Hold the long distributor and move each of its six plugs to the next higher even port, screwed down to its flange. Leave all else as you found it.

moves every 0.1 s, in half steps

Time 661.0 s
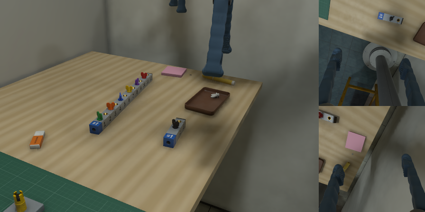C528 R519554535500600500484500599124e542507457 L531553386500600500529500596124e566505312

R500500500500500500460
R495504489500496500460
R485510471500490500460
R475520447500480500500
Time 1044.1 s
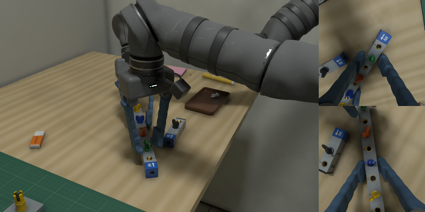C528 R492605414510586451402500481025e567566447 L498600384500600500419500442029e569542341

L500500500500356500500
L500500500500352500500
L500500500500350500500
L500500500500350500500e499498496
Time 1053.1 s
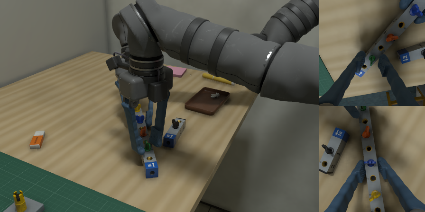C528 R492605414510586451402500481025e567566447 L498600384500600500570500572029e570543342

L500500500500350500500
L501500502500350500500
L501500502500350500500e498498501
L500500500500350500500
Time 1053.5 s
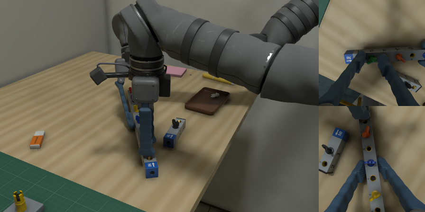C528 R492605414510586451402500481025e567566447 L498600384500600500493500600029e570543343

L499500498500350500500
L500500500502350499500
L501500502502350499500
L500500500500350500500
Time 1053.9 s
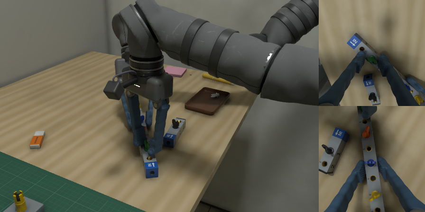C528 R492605414510586451402500481025e567566447 L498600384500600500421500562029e570544343

L500500500500358500500
L499500498500396500500
L500500500500442500500
L500500500
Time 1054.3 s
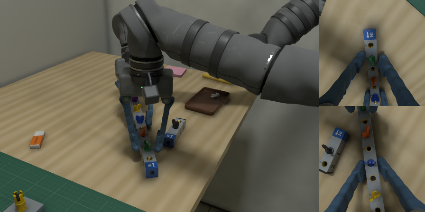C528 R492605414510586451402500481025e567566447 L498600384500600500400500502029e570544343

L500500500500494500471
hold
hold
hold
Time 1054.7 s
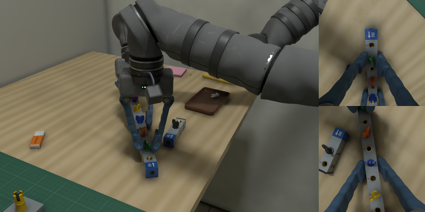C528 R492605414510586451402500481025e567566447 L498600384500600500400500499007e570544343

hold
hold
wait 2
L500500500500546500500
L500500500500594500500
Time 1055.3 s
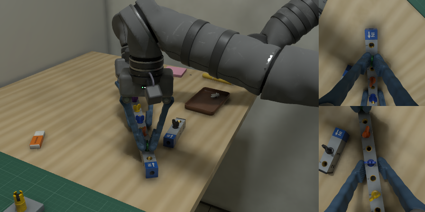C528 R492605414510586451402500481025e567566447 L498600384500600500400500503004e570544343

L500500500500632500500
L500500500500646500500
L500500500500648500500
L500500500500650500500
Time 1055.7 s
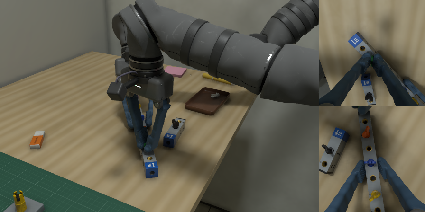C528 R492605414510586451402500481025e567566447 L498600384500600500430500571004e570544343

L500500500500650500500
L500500500500650500500
L500500500500650500500
L500500500500650500500
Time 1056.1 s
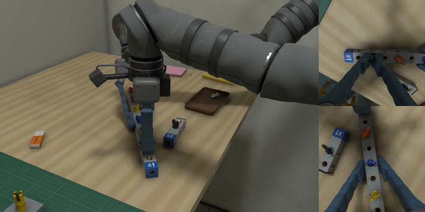C528 R492605414510586451402500481025e567566447 L498600384500600500506500600004e570543342

L500500500500650500500
L500500500500650500500
L500500500500650500500
L500500500500650500500
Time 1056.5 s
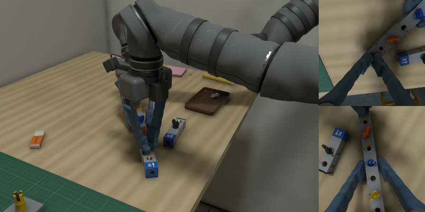C528 R492605414510586451402500481025e567566447 L498600384500600500578500563004e570542342

L500500500500650500500
L500500500500650500500
L500500500500650500500
L500500500500650500500
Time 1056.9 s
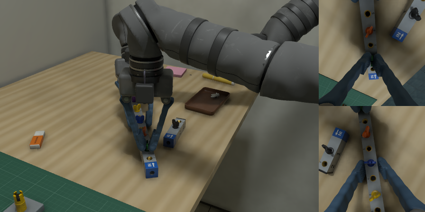C528 R492605414510586451402500481025e567566447 L498600384500600500599500484004e569542342

L500500500500650500500
L500500500500650500500
L500500500500650500500
L500500500500650500500
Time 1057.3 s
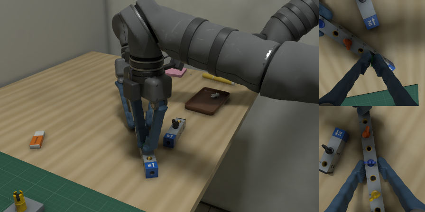C528 R492605414510586451402500481025e567566447 L498600384500600500554500416004e569542341

L500500500500650500500
L500500500500650500500
L500500500500650500500
L500500500500650500500
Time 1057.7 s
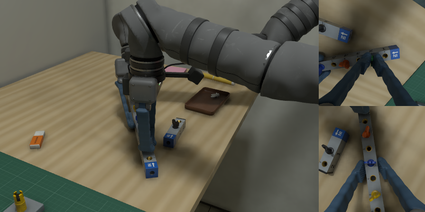C528 R492605414510586451402500481025e567566447 L498600384500600500474500403004e569542341

L500500500500650500500
L500500500500642500523
L500500500500604500500
L500500500500560500500
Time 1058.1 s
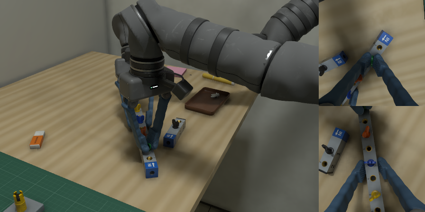C528 R492605414510586451402500481025e567566447 L498600384500600500414500450004e569542340

hold
hold
hold
L500500500500492500500
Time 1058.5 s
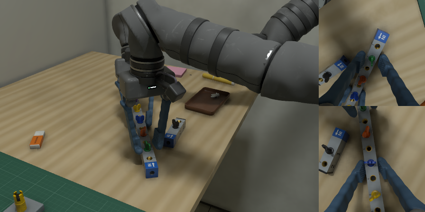C528 R492605414510586451402500481025e567566447 L498600384500600500409500459029e569542340

L500500500500452500500
L500500500500408500500
L500500500500372500500
L500500500500356500500
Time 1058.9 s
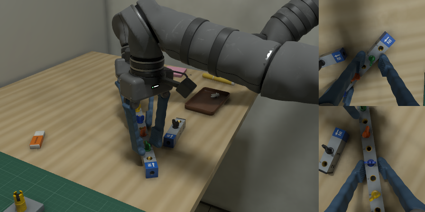C528 R492605414510586451402500481025e567566447 L498600384500600500431500427029e569542340

L500500500500352500500
L500500500500350500500e498496499
L500500500500350500500
L500500500500350500500
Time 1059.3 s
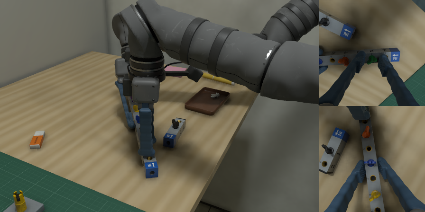C528 R492605414510586451402500481025e567566447 L498600384500600500507500400029e569542341

L500500500500350500500
L500500500500350500500
L500500500500350500500
L500500500500350500500
